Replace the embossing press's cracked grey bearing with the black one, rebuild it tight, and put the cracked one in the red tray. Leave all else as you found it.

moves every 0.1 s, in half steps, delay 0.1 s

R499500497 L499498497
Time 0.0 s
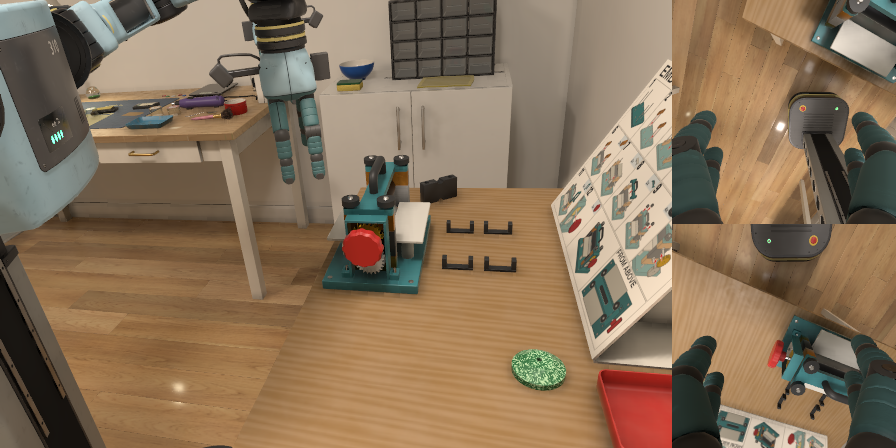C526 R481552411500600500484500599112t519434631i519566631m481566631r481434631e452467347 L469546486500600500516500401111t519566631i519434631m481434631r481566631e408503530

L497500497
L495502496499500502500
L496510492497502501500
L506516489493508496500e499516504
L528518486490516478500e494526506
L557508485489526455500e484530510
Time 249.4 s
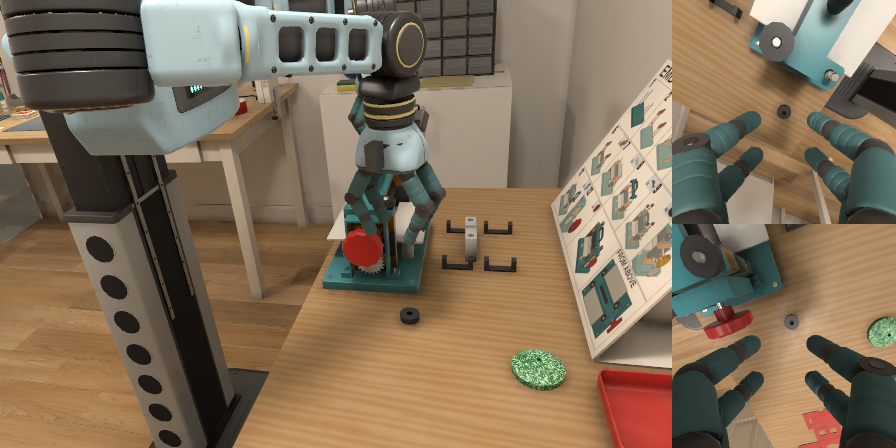C526 R511577393500600500590500456038t519473631i519527631m481528631r481473631e449507350 L513573484501600499408500461038t519527631i519473631m481473631r481527631e503519560

R504618474498466499500e515542505 L470568547499384502500
R499610489e518538508 L475594540500402500500
R498588499e520528511 L481612527500430500500
R497562501 L488612517500460500500
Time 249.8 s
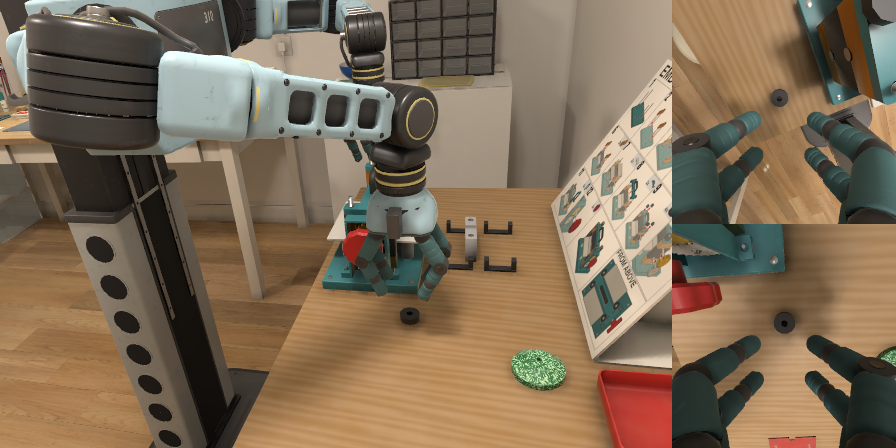C526 R511595390499600500595500470038t519473631i519527631m481528631r481473631e452514350 L509586491500600500444500417038t519527631i519473631m481473631r481527631e498524566

L493594508500482500500
L495566503
L497536501
R497500501
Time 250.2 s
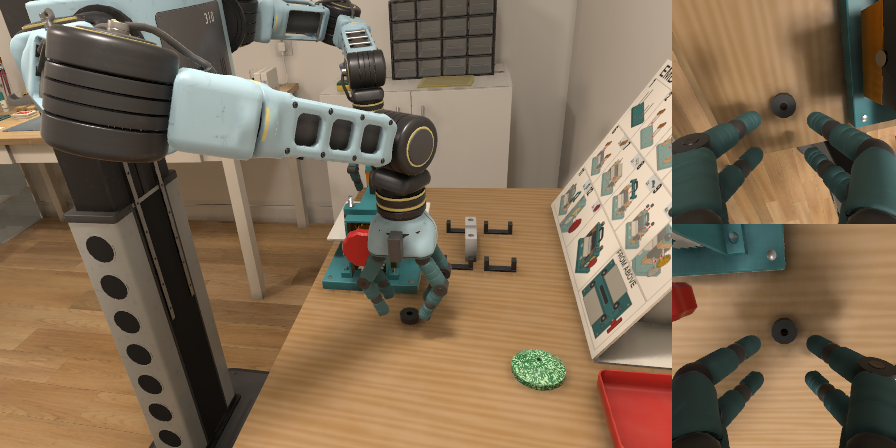C526 R511599390500600500595500470038t519473631i519527631m481528631r481473631e452515351 L509599492500600500451500413038t519527631i519473631m481473631r481527631e497529566

L497504501
hold
hold
R500510500
R500522500 L498502499
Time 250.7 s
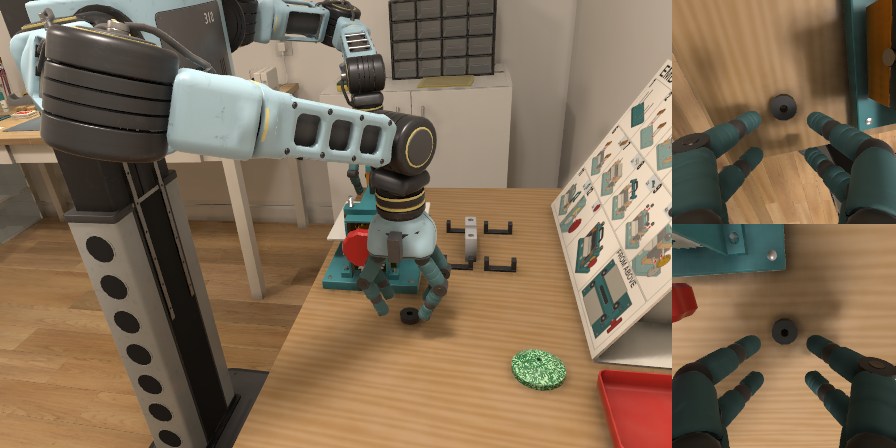C526 R511599390500600500595500470038t519473631i519527631m481528631r481473631e452515351 L508600492500600500451500413038t519527631i519473631m481473631r481527631e497529566

R501534498 L499518502500504500500e504498493
R498540499502500501500 L499536502502510501500e505508491
R498536499 L499544502e505510491
R497526501t500506500i500494500m500494500r500505500 L497540501t500495500i500506500m500506500r500494500
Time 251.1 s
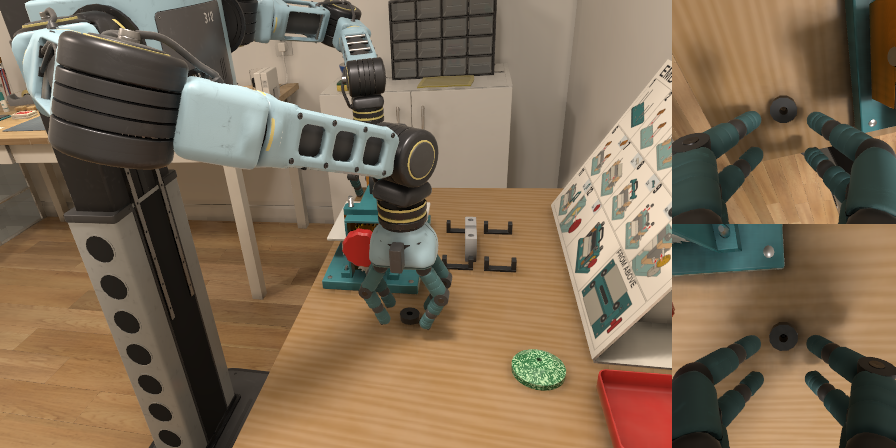C526 R512605390500600500595500470038t519473631i519527631m481528631r481473631e454518352 L509603492500600500448500414038t519527631i519473631m481473631r481527631e498530565

R497514501500500500500t500502500i500498500m500498500r500502500 L497526501t500499500i500502500m500502500r500498500
R498506499t500506499i500491498m500491498r500509498 Lt500495499i500509498m500509498r500491498
Rt500505500i500495500m500495500r500504500 Lt500496500i500505500m500505500r500495500
Rr500504500
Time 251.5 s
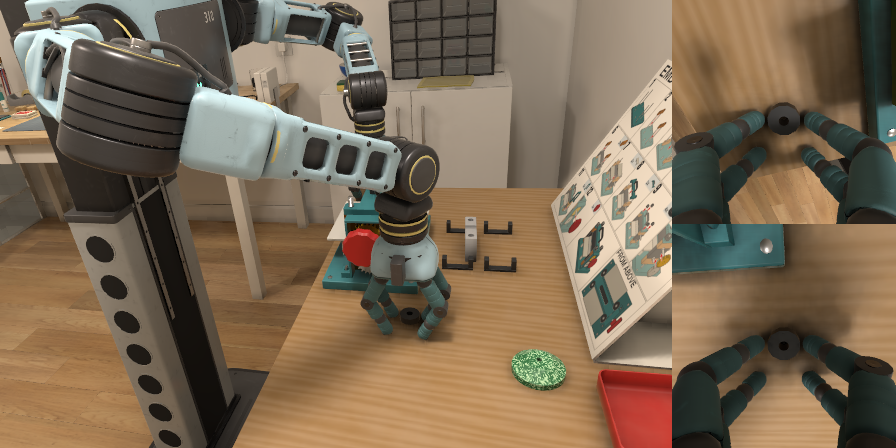C526 R512607390499600500595501470029t519477631i519522630m481522630r481478630e454518352 L508607492500600500447500415030t519524630i519478630m481478630r481522630e498531564

Rt500504501i500497501m500497501r500502501 Lt500497501i500503501m500503501r500497501
Rt500499501i500501501m500496501r500503501 Lt500501500i500500501m500501500r500499500
Rt500498500r500504501 Lt500495499i500508498m500507498r500493498
Rt500506498i500492497m500493498r500506498 Lt500490496i500516494m500514494r500485494
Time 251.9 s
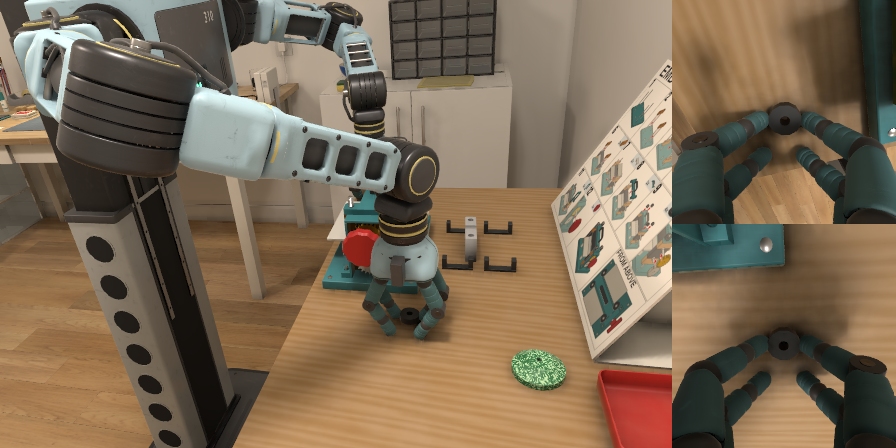C526 R512607390500600500595500470025t519480632i519520631m481518631r481481631e454518352 L508607492500600500447500415026t519522631i519479631m481481631r481519631e498531565

Rt500513496i500482494m500485494r500514495 Lt500486495i500521491m500519492r500481492
Rt500517494i500477491m500481491r500519491 Lm500514494
Ri500478491 Lt500486495i500521491m500510496r500491496
R497496501500498500500m500492496r500509496 L500498500
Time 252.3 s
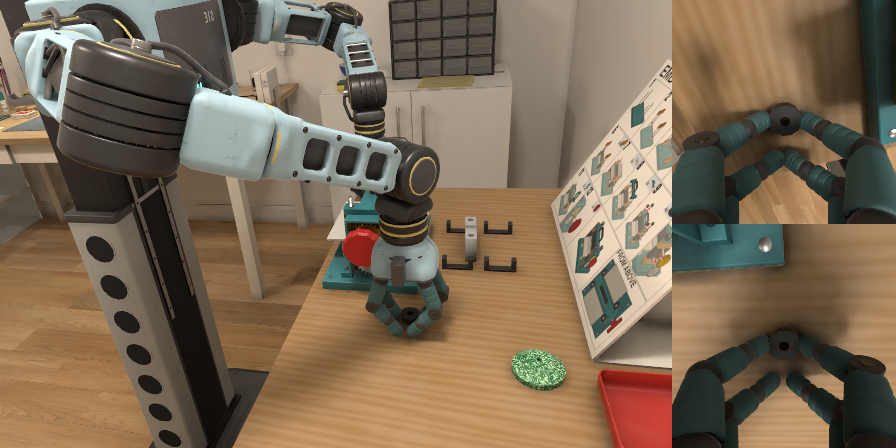C526 R512607390499600500595501470020t519482631i519519631m481505627r481493627e454518352 L509607492500600500447500415021t519519630i519482630m481494626r481506626e498531565

R497488501t500513496i500480493m500495498r500505498 L500488500t500487496
R497472501t500512496i500481493m500496498r500504498 L500474500m500507497
R498446499i500482494m500497499r500504499 L497444501
R500420500t500510497i500483494m500498499r500503499 L498414499
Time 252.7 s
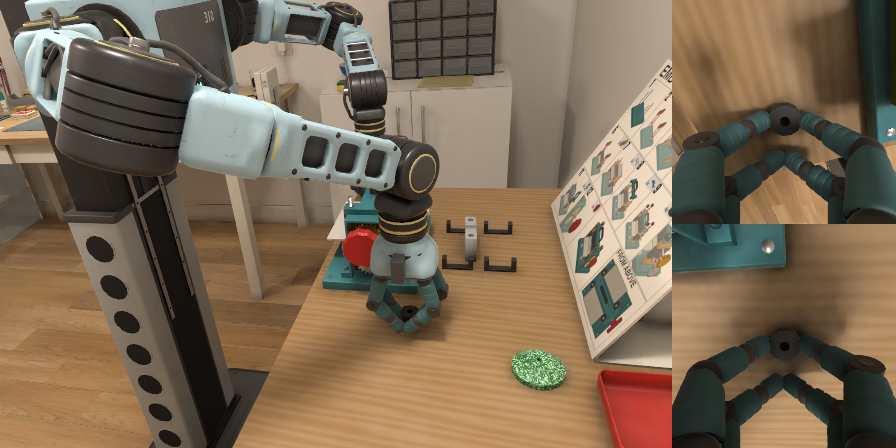C526 R512605390499600500596501471020t519483631i519519631m481505627r481493627e453517351 L509605492500600500447500415021t519519630i519482630m481494626r481506626e498530565

R497396501t500509497i500484494r500502499 L498386499500498500500
R497382503i500485495m500499500r500501500 L497372495500494500500
R493376517500494500500t500508497i500486495m500501500r500499500 L495368484500478500500
R484378531500488500500t500507498i500487496m500501501 L492372466500458500500
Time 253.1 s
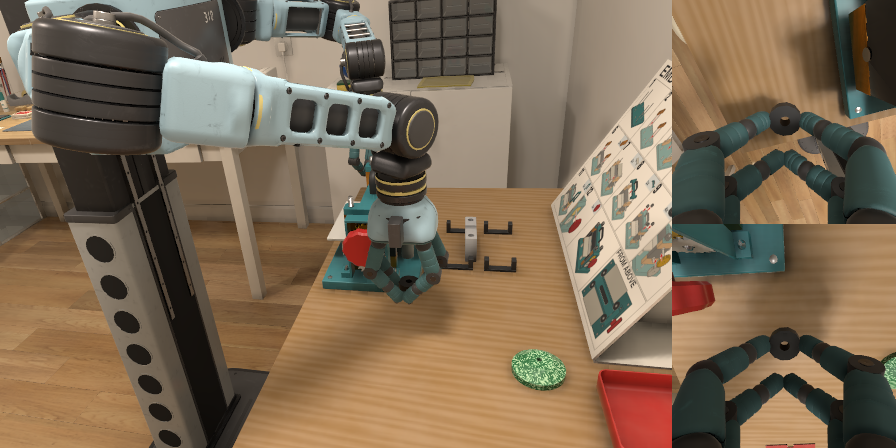C526 R512589390500600500596500471021t519482631i519519631m481506627r481492627e450511349 L509588491500600500449500414021t519519630i519482630m481494626r481506626e498524567

R474392555499478502500r500499500 L489392444502430501500e544464449
R464410574499470502500e509460511 L484416426501406503500e553470427
R455434595499462502500t500508498m500499500r500501500e523466520 L483444415501390503500
R448454605499458502500e530470524 L482462410500386500500
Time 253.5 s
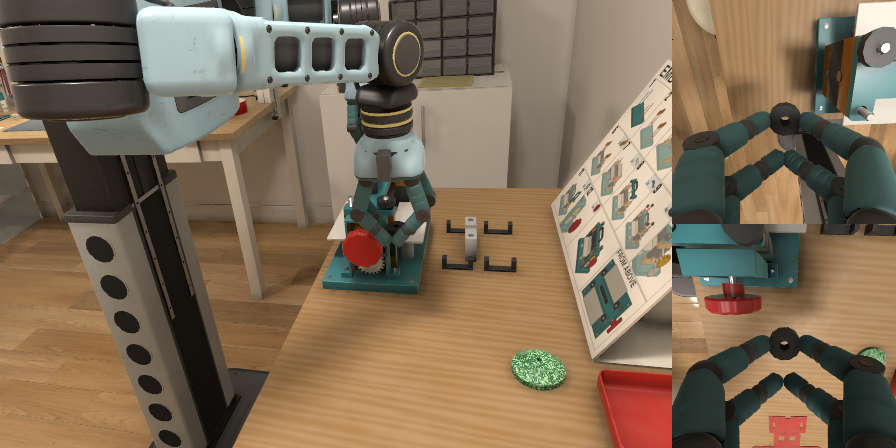C526 R508572399500600500598500482021t519482631i519519631m481507628r481491628e450505350 L507571483500600500485500401021t519519630i519482630m481494626r481506626e505519557

R446470609500456500500e538478531 L482476412500386500500
R448484605502458501500t500507498i500488496m500501500r500499500e542484534 L481488416500392500500
R456500585502466501500t500506498i500490497m500503501r500497501 L484500432500412500500
R467510563502474501500t500505498i500491497m500504501r500496501 L489512450498436499500
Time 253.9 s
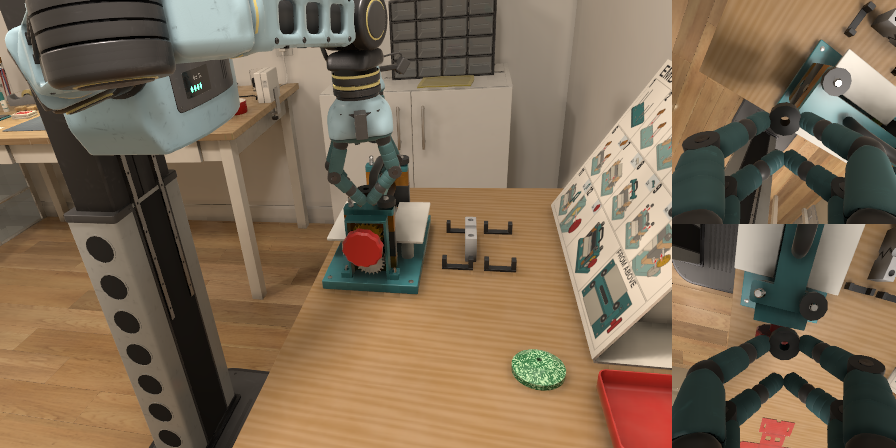C526 R500568415500600499600500505021t519482631i519519631m481507628r481492628e456501355 L505567469500600501544501410021t519519630i519482630m481494626r481506626e511518543

R480512538m500504501 L492512472498462499500
Rm500502501
Rt500508498i500487496m500497499r500503499 L497502497
Rt500512496i500481493m500491496r500508497
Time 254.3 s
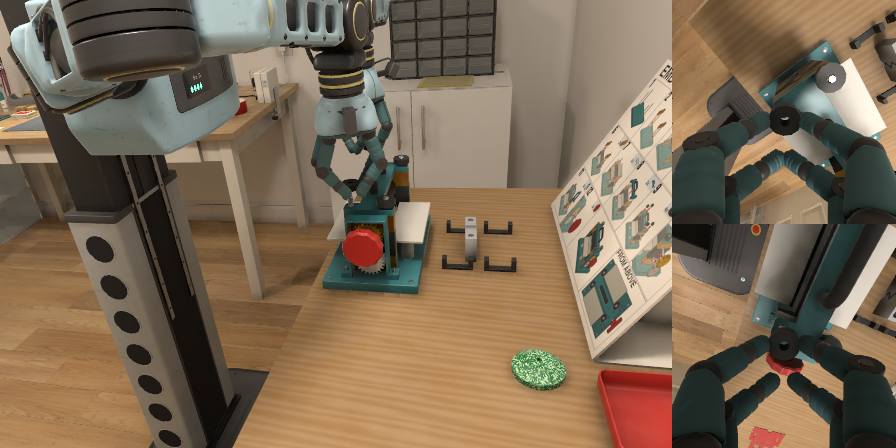C526 R497569421500600500599500514022t519482631i519519631m481511629r481488629e458502357 L504569464500600500563500422021t519519630i519482630m481494626r481506626e512518540

Rt500513496i500480492m500490495r500510496
Rt500512496i500481493m500493497r500507497
Rt500510497i500484494m500498499r500502499
Rt500508498i500487496m500501501r500499501
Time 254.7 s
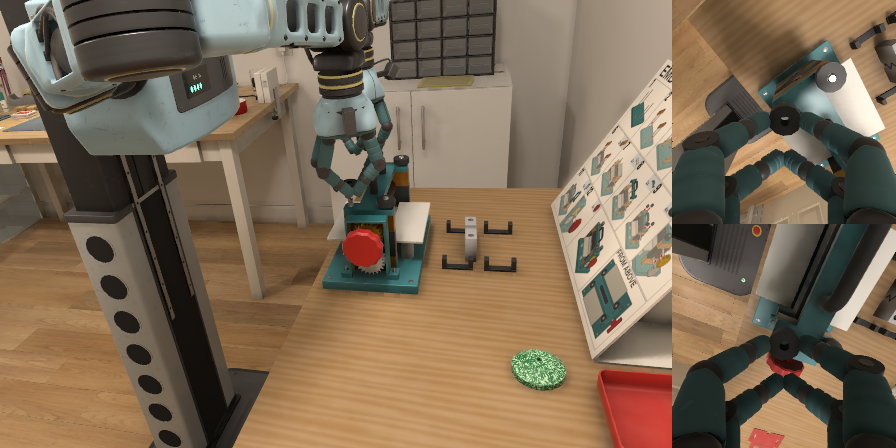C526 R497569421500600500599500514021t519482631i519519631m481506627r481493627e458502357 L504569464500600500563500423021t519519630i519482630m481494626r481506626e512519540

R497504501t500507498i500488496m500502501r500498501 L497504501
R496510501t500506498i500489496m500503501r500497501 L497510503
R496514501t500505498i500491497m500504501r500496501 L497514503
R496516501t500505499i500492498m500504502 L497516503
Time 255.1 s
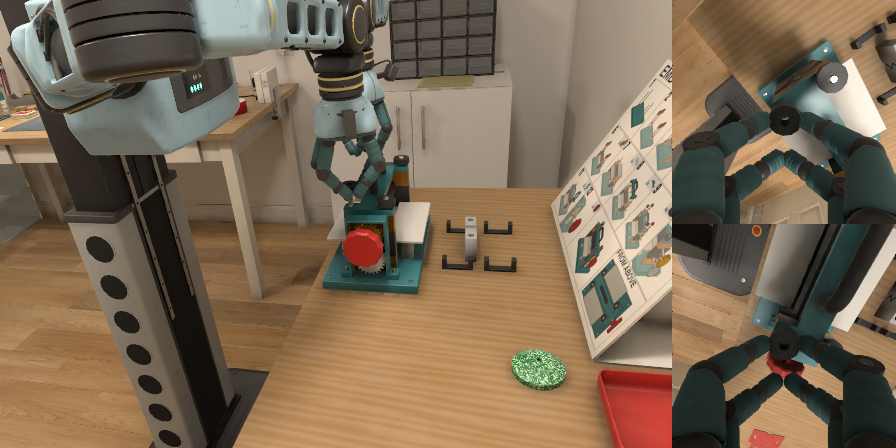C526 R497571421500600500599500514021t519482631i519519631m481508628r481490628e458502357 L504570464500600500563500422021t519519630i519482630m481494626r481506626e512519540

R497516501i500491497m500502501 L497516501
R498516499t500509497i500486495m500497499r500503499 L497516501
R498516499i500485495m500495498r500505499 L498516499
R498514499i500487495m500497498r500503499 L498516499
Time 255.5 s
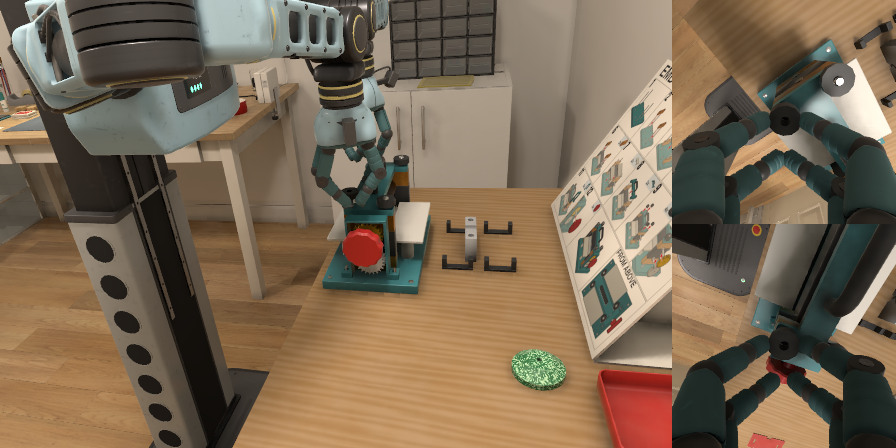C526 R497573421500600500599500514021t519482631i519519631m481508628r481490628e458504357 L503573464500600500563500422021t519519630i519482630m481494626r481506626e512520540

R497510501500498500500t500507498i500488496
R497506501500502500500i500489497m500502501r500498501 L497506501500502500500
R496502501500522500500t500506498i500490497r500497501 L496500505500522500500
R489500501500548500500m500502501 L495500509500548500500
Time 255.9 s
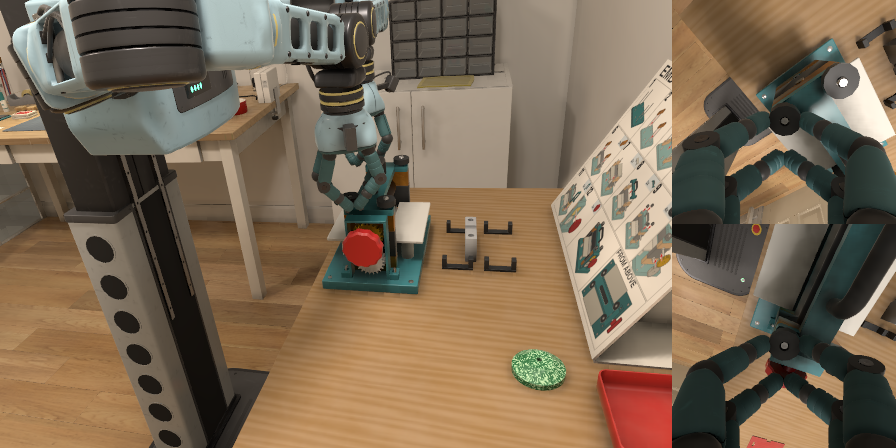C526 R496575421500600500599500512021t519482631i519519631m481508628r481491628e459504357 L503575464500600500561500421021t519519630i519482630m481494626r481506626e512521540

R484500503500584500500 L493500515500582500500
R481500507499612502500e499492502 L494500519500612500500
R480500510499632502500i500488496r500501500e503490505 L495500523500632500500
R479500512499640502500t500507498i500487496m500498499r500502499e503488505 L498500525500640500500
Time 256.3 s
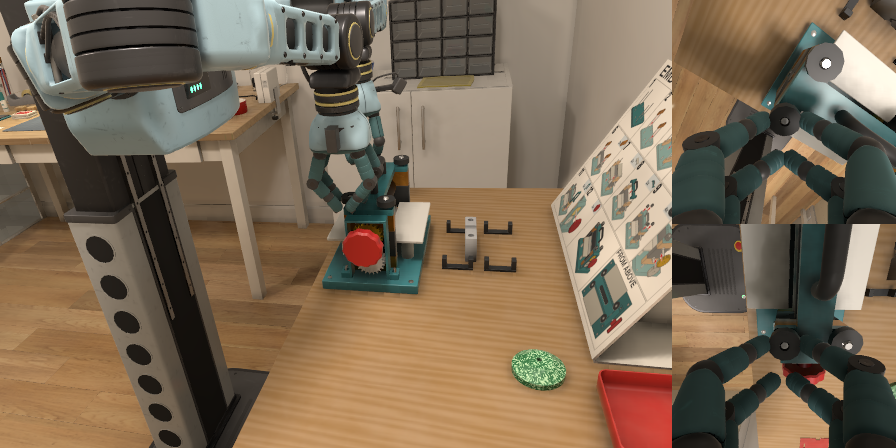C526 R494575422500600500591500460021t519482631i519519631m481509628r481489629e458503356 L503575466500600500513500401021t519519630i519482630m481494626r481506626e511521542

R482500517498644499500r500503499 L505500525500644500500
R485500520498644499500 L509500524500644500500
R489500522500644500500 L512500521500644500500
R493500523500644500500e514490515 L515500518500644500500
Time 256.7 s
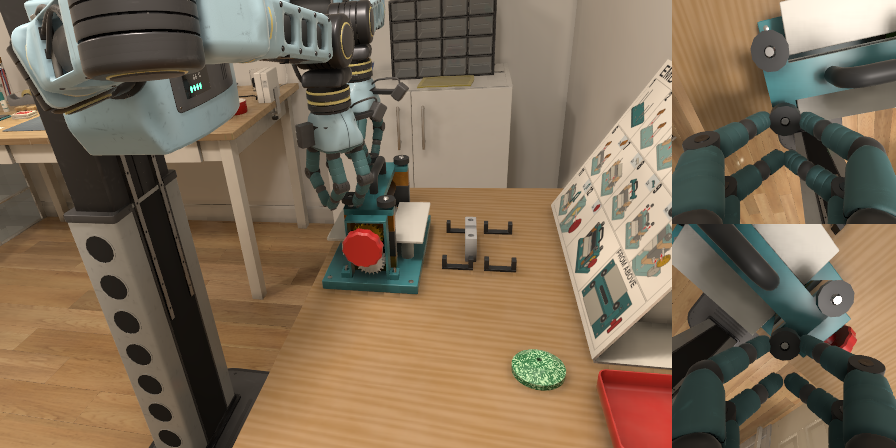C526 R492575424500600500536500407021t519482631i519519631m481508628r481492628e459502358 L504575470500600500438500421021t519519630i519482630m481494626r481506626e510520546

R498500525500644500500r500499500e517488518 L519500512500644500500
R503500524500644500500i500488496m500501500e519488521 L522500509500646500500
R505500523500644500500t500506498e519492521 L522500505500646500500
R510500520500644500500e517492520 L523500501500644500500
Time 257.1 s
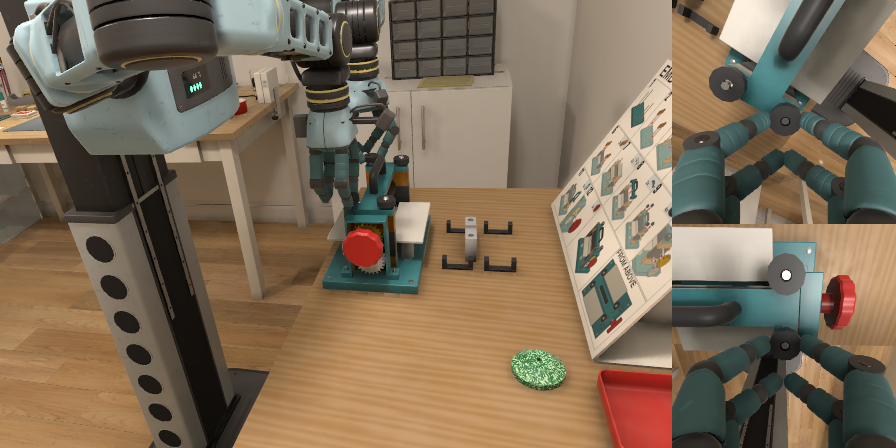C526 R492575428500600500458500409021t519482631i519520631m481508628r481491628e462500361 L507575472500600500401500490021t519519630i519482630m481494626r481506626e509519548

R512500516500636500500e515492519 L520498496500636500500
R513500512500622500500t500505499i500490497m500499500e512490516 L516498495500620500500t500490497i500516494m500505498r500494498
R510500509500584500500t500502500i500497499m500499500e509494511 L512500495500584500500t500497499i500506498m500502499r500498499
R504500506500546500500t500499500i500501500m500501500r500499500 L505500497t500501500i500499500m500499500r500501500
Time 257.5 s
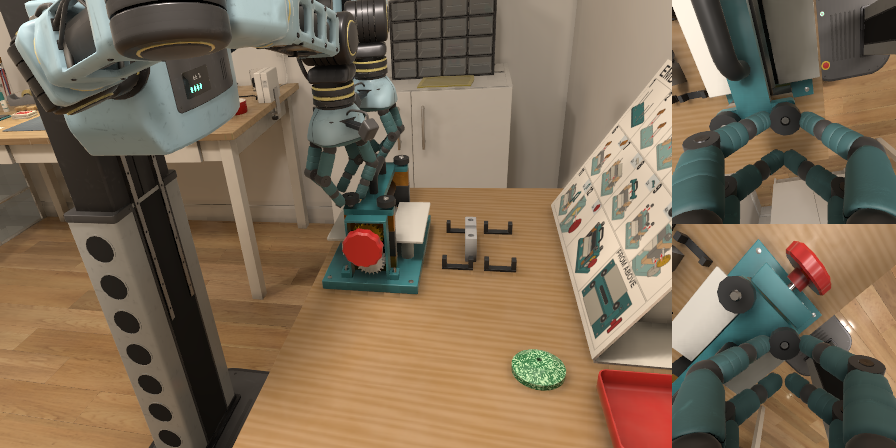C526 R494575430499600500410499456022t519482631i519520631m481508628r481491628e464499363 L510575471500600500416500554021t519520630i519482630m481494627r481506627e509519547

Rt500497500i500503500m500504500r500497500 Lt500503500i500497500m500497500r500503500
R497500501500506500500t500495500i500505500m500506501r500494501 L499500502500506500500t500505500i500495500m500495500r500505500
Rt500493500i500507500m500512502r500489502 Lt500504500
R498498499500494500500t500496500i500504500m500512503r500489503 L497498501500494500500t500501500m500494501r500506501
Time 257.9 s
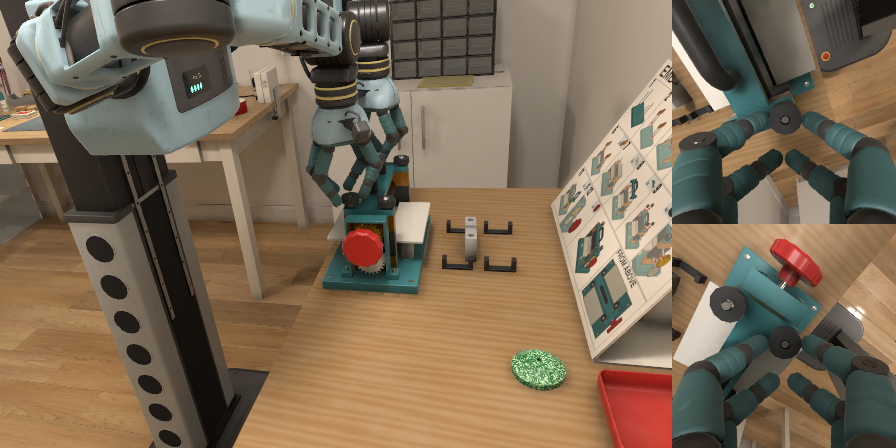C526 R495575430499600500407499463031t519477631i519524631m481513628r481486629e464498364 L511575471500600500421500561030t519525631i519478631m481490627r481510627e509519547

R493498496500460500500i500501499m500511502r500490502 L491498501500460500500i500498500m500490503r500510503
R486498491500422500500i500499500m500507502 L484498503500422500500t500500501m500489503r500511503
R483500486500384500500r500496501 L478500503500384500500m500490503r500510503e499500504
R483500482500360500500 L476500503500360500500i500499500m500493502e499496502
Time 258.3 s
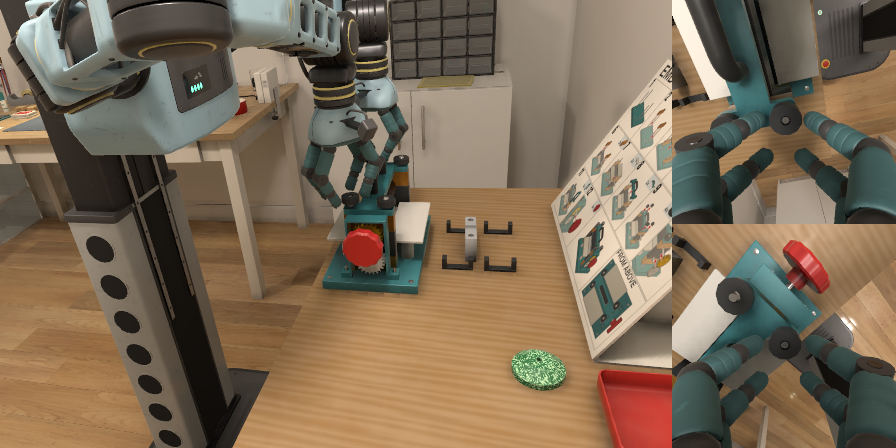C526 R493575429499600500424499435034t519475631i519525631m481524631r481476631e463499362 L509575471500600500405500532032t519525631i519476631m481480630r481521630e509519547

R486500479502348501500 L475500500501348498500r500504502e501500498
R490500478502342501500m500501500 L474500496500342500500e502504494
R495500475502340501500 L476498490500340500500e504508489
R501500477501340498500 L477500486500340500500r500501500e505506483
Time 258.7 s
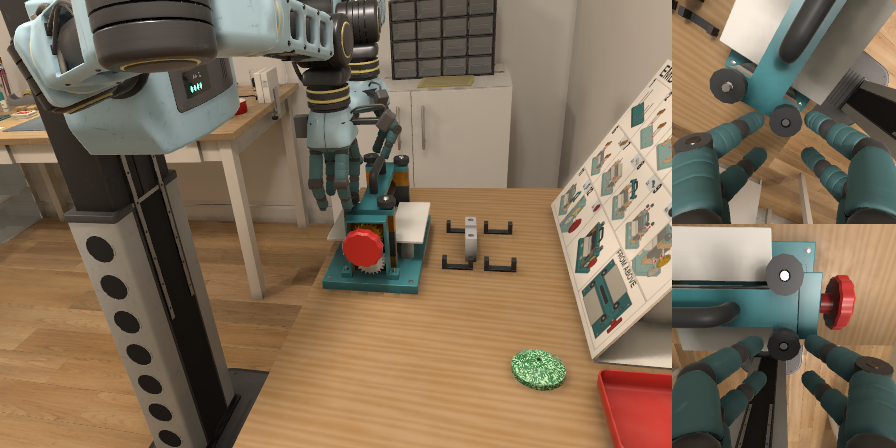C526 R492575426499600500499500400034t519475631i519525631m481525631r481475631e460501359 L505575471500600500414500450033t519525632i519475631m481476631r481524631e510519547

R505500478501340498500 L483498482500340500500e507506479
R511500480500340500500 L488500479500340500500m500499500e507506477
R514500483500340500500 L493498477500340500500e508504475
R517500487500342500500 L497500476500342500500
